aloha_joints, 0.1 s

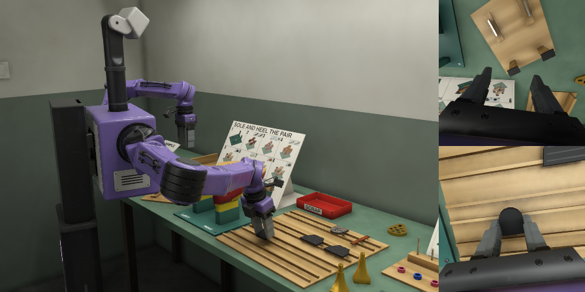R joints 108 92 56 133 -88 -76 -130, 406 -324 46, 26 7 -96, 28 -96 0, 39. L joints 154 71 41 133 -35 -107 96, 360 260 210, 0 0 -100, -14 99 0, 68. Torso joints 664. Base. Camera -201 -1442 621, 37 90 -23, 92 -39 -3
[2.684, 1.234, 0.719, 2.329, -0.603, -1.859, 1.670, 0.72, 1.891, 1.610, 0.972, 2.320, -1.532, -1.332, -2.276, 0.42, 0.664, 0.000, 0.000, 0.000]

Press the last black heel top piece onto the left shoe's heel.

[2.682, 1.234, 0.719, 2.327, -0.603, -1.858, 1.669, 0.72, 1.980, 1.587, 1.063, 2.390, -1.359, -1.546, -1.988, 0.02, 0.664, 0.000, 0.000, 0.000]
